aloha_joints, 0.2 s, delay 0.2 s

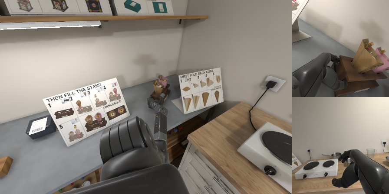R joints 85 108 -77 123 140 -25 1, 380 -338 373, 35 74 -58, 91 -10 41, 63, tips 15 8 125, 24 85 125, 6 85 125, -10 41 66, -22 39 60. L joints 19 7 66 86 -51 -35 113, 275 769 52, 58 70 -41, 77 -64 -1, 59, tips 14 -12 124, 23 -90 128, 6 -82 126, -10 -43 56, -22 -41 51. Torso joints 358. Base. Head 75 36. Camera 14 84 615, 20 78 -59, 97 -25 -1
[0.331, 0.129, 1.160, 1.494, -0.889, -0.617, 1.973, 0.61, 0.014, -0.012, 0.124, 0.023, -0.090, 0.128, 0.006, -0.082, 0.126, -0.010, -0.043, 0.056, -0.022, -0.041, 0.051, 1.484, 1.893, -1.348, 2.149, 2.446, -0.437, 0.012, 0.65, 0.015, 0.008, 0.125, 0.024, 0.085, 0.125, 0.006, 0.085, 0.125, -0.010, 0.041, 0.066, -0.022, 0.039, 0.060, 0.358, 0.000, 0.000, 0.000, 1.316, 0.634]

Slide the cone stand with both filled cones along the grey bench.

[0.356, 0.147, 1.162, 1.456, -0.922, -0.611, 1.994, 0.46, 0.017, -0.029, 0.122, 0.023, -0.090, 0.128, 0.006, -0.066, 0.123, -0.011, -0.042, 0.056, -0.021, -0.041, 0.052, 1.483, 1.893, -1.347, 2.149, 2.445, -0.437, 0.012, 0.65, 0.016, 0.007, 0.125, 0.024, 0.085, 0.125, 0.006, 0.086, 0.125, -0.010, 0.041, 0.066, -0.021, 0.039, 0.059, 0.358, 0.000, 0.000, 0.001, 1.316, 0.634]
